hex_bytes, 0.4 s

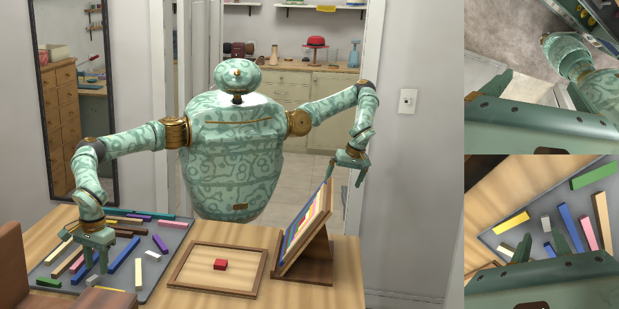R -357 747 1177, 0 100 1, -88 0 47, 41. L 422 695 1695, -21 96 17, -98 -19 -10, 110. Base. Camera 806, 1 33 94, 100 -2 0

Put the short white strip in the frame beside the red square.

86787587A7FA8038379F9800800800800800800000800800800
